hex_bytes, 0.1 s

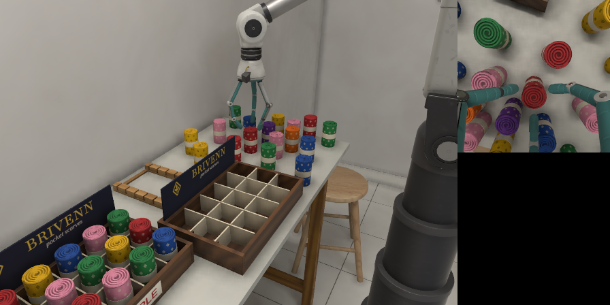R 59 435 1033, 0 100 0, -73 0 69, 54, tips 0 -34 199, 28 17 199, -29 17 200. Base. Camera 531, -1 46 89, 100 2 0

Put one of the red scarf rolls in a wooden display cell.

80180184C800800800B02800800800800800800800800800800800800
